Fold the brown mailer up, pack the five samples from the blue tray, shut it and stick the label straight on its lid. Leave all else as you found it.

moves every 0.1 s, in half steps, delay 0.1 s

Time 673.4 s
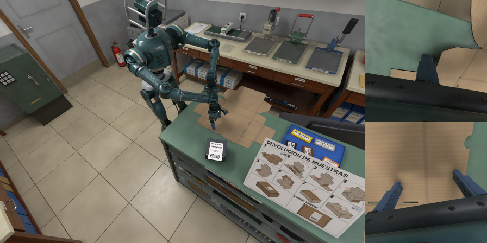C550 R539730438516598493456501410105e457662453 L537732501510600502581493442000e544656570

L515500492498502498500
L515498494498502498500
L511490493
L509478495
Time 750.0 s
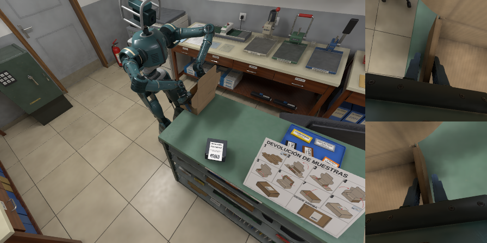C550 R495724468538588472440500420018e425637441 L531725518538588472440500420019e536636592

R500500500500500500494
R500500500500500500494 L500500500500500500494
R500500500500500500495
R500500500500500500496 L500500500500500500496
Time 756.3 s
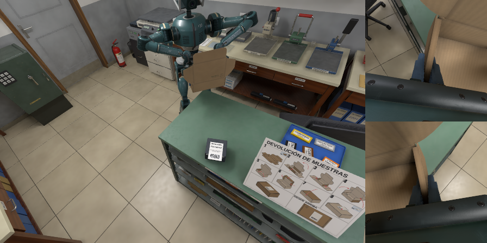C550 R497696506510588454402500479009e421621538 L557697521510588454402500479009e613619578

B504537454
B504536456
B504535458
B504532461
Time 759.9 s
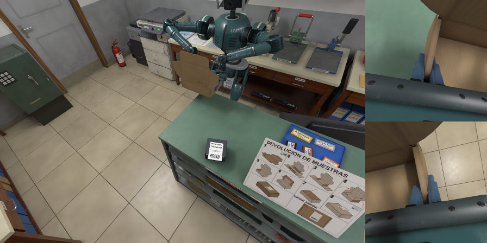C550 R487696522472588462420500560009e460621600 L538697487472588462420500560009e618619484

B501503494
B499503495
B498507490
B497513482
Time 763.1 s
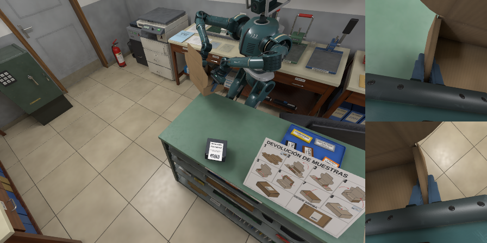C550 R507696537458589480457500590009e521622616 L535697482458588480457500590009e607621441

R519500412500484500500 L547500425500486500500e577518465
R521502414500484500500 L549502427500484500500e581534466
R521504414500484500500 L553504430500484500500
R523506414500484500500 L555504430500484500500
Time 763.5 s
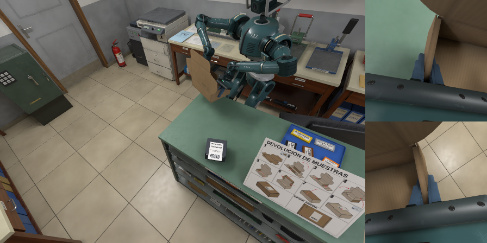C550 R512697515461589475445500584009e522624600 L547698465461588474446500584009e624626434

R526508417500484502500 L556508434500484500500e589540481
R530512419498482502500 L560512435500484500500
R532516419498482500500 L564516437500482500500
R534520422500482500500e524522434 L566520442500482500500
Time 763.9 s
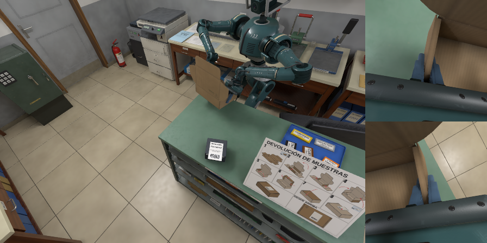C550 R518699499464589470437500577009e526628585 L558699453463588470437500578009e643634431

R535526426500482502500e528522435 L565526445500482500500
R539532428500482502500e530528439 L567532448500482500500
R540540432500484500500e531536443 L568540452500484500500
R540544436498484500500e533538446 L566544456500484500500
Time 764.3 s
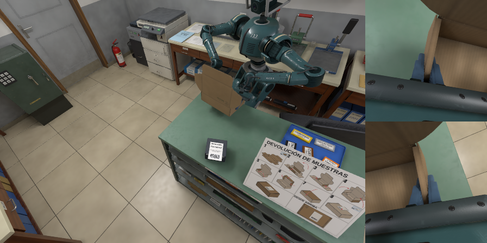C550 R528706481469589466427500568009e533634571 L574706441468588465427500568009e660642434

R537552442498484502500 L563552461500484500500
R535554448500484502500 L559554465502484500500
R527548459500488500500 L548548472502488498500e535506512
R518538472498492502500 L533538478500492498500e517496506
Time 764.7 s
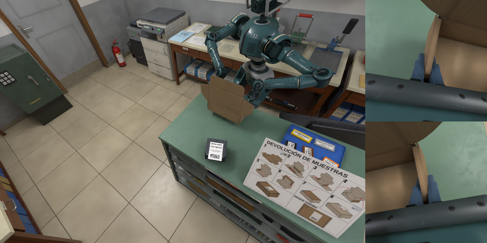C550 R536715470472589464421500561009e541644560 L585716434471588463421500561009e671645438

R506530487498494502500 L517532490
R496526498 L506528497
R494524503e498524504 L500526498502498500500
R494522503500500502527e497530510 L500524498502498500527
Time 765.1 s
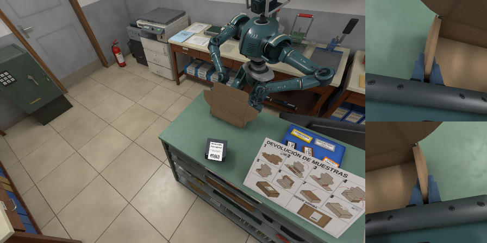C550 R538722467473589462419500559009e543649559 L588723432472588462419500559009e671645438

R494514503e497516508 L500514498
R494506503498498500500
L498500502
R500500500
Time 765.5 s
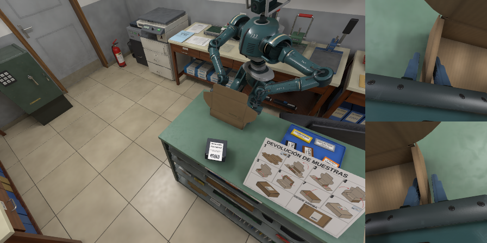C550 R537724468473588462419500559032e542651559 L589725432472588462419500559035e670645438

hold
hold
hold
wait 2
R507462511 L508458513
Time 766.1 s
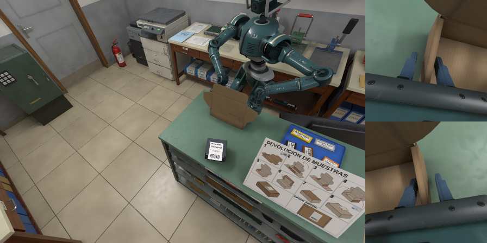C550 R537724468473588462419501559036e542651559 L589725432472588462419500559036e670645438

R515422524 L519416525
R516404534 L536402522500498500500
R509414539 L545418510502494500500
R485438555504502497500e464450548 L552454488504480499500
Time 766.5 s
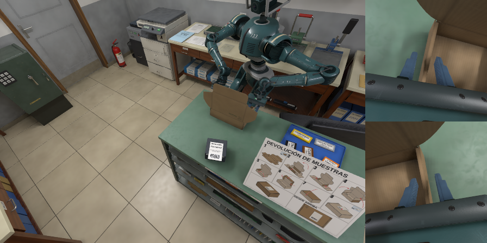C550 R540706474473588461419501558036e536640566 L595707436473588462418499557036e683646445

R463464572509502493500e461460558 L558486473508468499503
R448480582511500491500 L559502465510464501500
R445486584513500492500 L559504463510464501509
R444486582511502493500 L561504463508462499500
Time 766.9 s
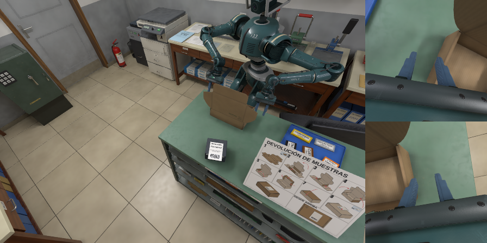C550 R530700490477592468419500559036e527634580 L607705429482591462406496535047e692647452

R448488576511502493500 L563506465508462499508
R466494550 L562504469510462501500
L564504472510464501508e530508534
L566504472508464501500e526510533
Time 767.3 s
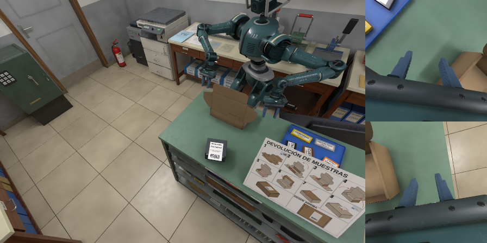C550 R523699501479594472420500560036e523633590 L621706423492593465400494508064e698648459

L566504474508462499508e523510529
L566502474510462499500
L566504474510464501503
L566504474508464501500
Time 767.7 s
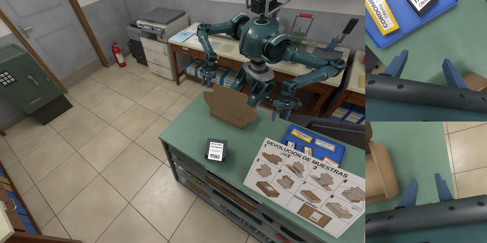C550 R523699501479594472420500560036e523633589 L637707417501596471403494476075e703650465

L565504476508464501500
L565502476510464499500e508506515
L566502474510462499500e505508511
L566504474508462501500
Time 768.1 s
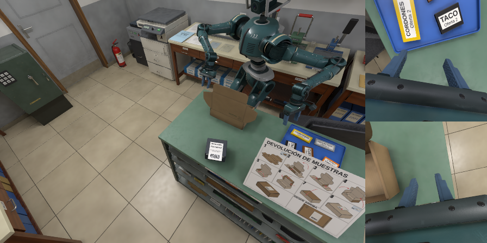C550 R523699501479594472420500560036e523633589 L651707411508597479413497450075e705651469

L565504476508464501500
L565502476510464501500
L561502475510466501500
L538502485504478499500
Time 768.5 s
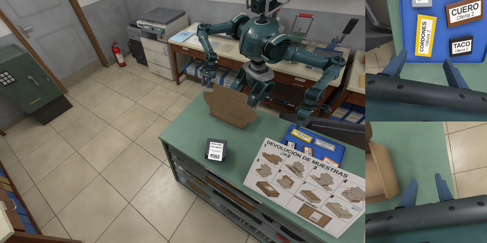C550 R523699501479594472420500560036e523633589 L663708407511599487427499431075e706650471

L513502496500492498500
L500500500
hold
L500506498500500500497
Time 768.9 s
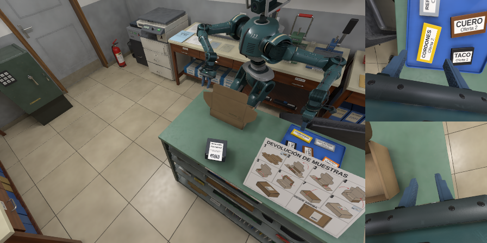C550 R523699501479594472420500560036e523633589 L665708406512598488430500429075e706650471

L503534488e497512496
Re502494498 L508566481e489520489
L506584483500498500500e489522489
L503582490
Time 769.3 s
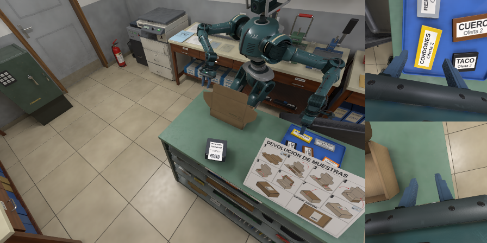C550 R523699501479594472420500560036e523632589 L666722403512599488431500428072e704653469

L500566498
L500544500
L500522500
L500508500
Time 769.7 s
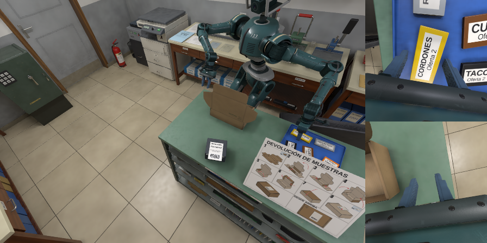C550 R523699501479594472420500560036e523632589 L666729403513598488430500428072e703655467

L500508500500500500497
hold
hold
L498506498498500502497
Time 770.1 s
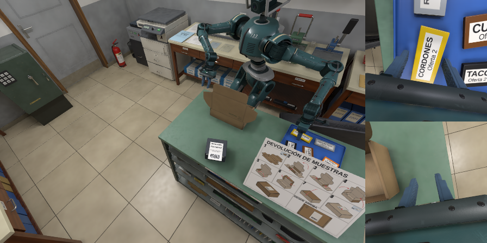C550 R523699501479594472420500560036e523632589 L667730403514598489430501428069e703655467

hold
L498506498498500504497
hold
L498506498500500502497
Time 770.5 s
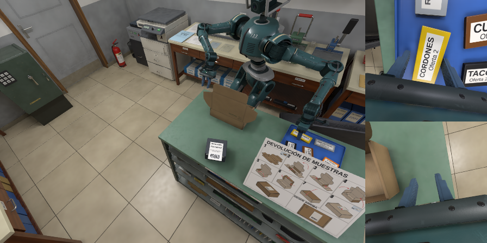C550 R523699501479594472420500560036e523632589 L667730403513598488430501428061e703655467

hold
L498506498498500502497
hold
L500506498498500504497
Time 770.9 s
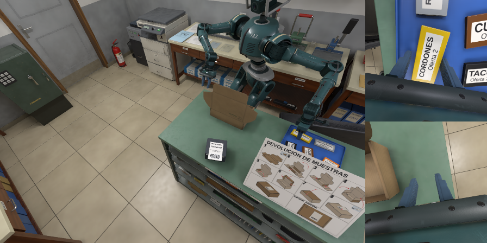C550 R523699501479594472420500560036e523632589 L666730403514598488430501428058e703655467

hold
L498506498500498502497
hold
L498506498498500502497
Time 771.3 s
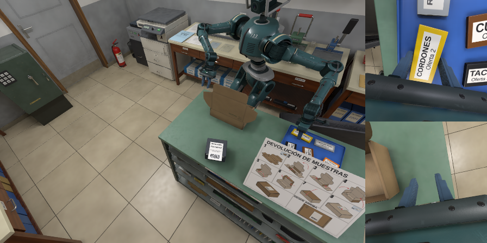C550 R523699501479594472420500560036e523632589 L666730403513598489431501428053e702655466

hold
L500506498498500502497
hold
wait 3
L490466503500502502500
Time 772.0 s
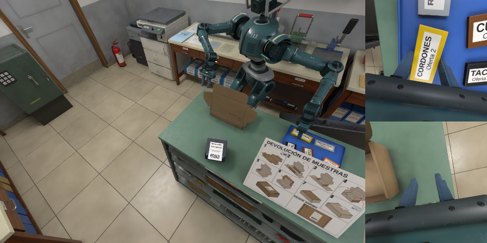C550 R523699501479594472420500560036e523632589 L666730403513598488430501428049e703655467

L477430507500506502500e509488509
L453428520498516500500e505490505
L432450532498528500500e497492494
L417468536500536500500e490490483
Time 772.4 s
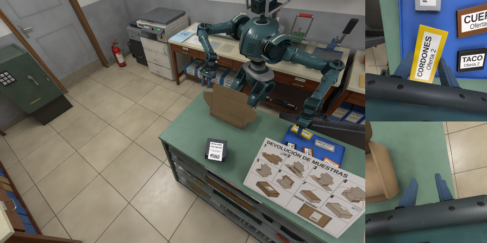C550 R523699501479594472420500560036e523632589 L659718406512598486425500434049e703653467

L415476536500538500500e485492476
L415478538500538500500e483494474
L415476538500536500500e476494467
L415478538502536500500e470494462
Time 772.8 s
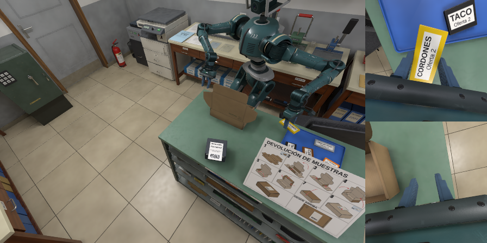C550 R523699501479594472420500560036e523632589 L641713414507598484409500458049e699651461

L415478538502536500500e467492460
L415478538500536500500e461492457
L415480540500536500500
R500500500 L416484544500538500500
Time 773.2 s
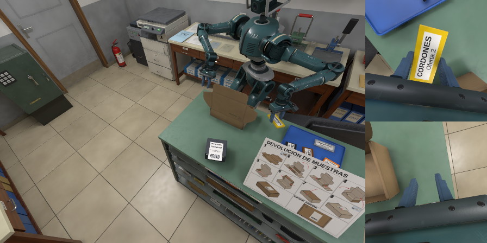C550 R523699501479594472420500560036e523632589 L623708422503598483401500483049e691649452

L418488546500538502500
L420494549500536502500
L421498553500536500500
L421498555500536500500
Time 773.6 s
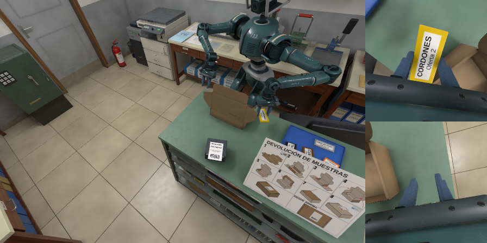C550 R523699501479594472420500560036e523632589 L605706432498598482401500511049e679646442

L423498555500536500500
L423500555500536500500
L421500555500536500500
L421500555502536500500
